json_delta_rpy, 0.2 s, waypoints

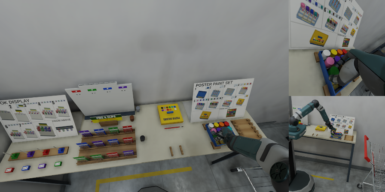R 453 473 48, -9 11 -99, 80 60 -1, 15, tips 15 25 124, 16 66 125, 6 45 62. Base. Head 83 52. Camera -51 248 825, 8 62 -78, 99 -12 0

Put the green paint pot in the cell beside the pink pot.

{"arm": {"position": {"x": -0.3, "y": -0.2, "z": 0.9}, "grip": 0.01, "thumb": {"thumb_x": 0.0, "thumb_y": 3.5, "thumb_z": -0.5}, "index": {"index_x": 0.0, "index_y": -3.5, "index_z": -0.5}, "middle": {"middle_x": 0.0, "middle_y": 0.0, "middle_z": -0.1}}, "base": {"forward": -0.8, "left": 0.0, "turn_left": 0.0}, "head": {"pan": -0.7, "tilt": -0.1}}
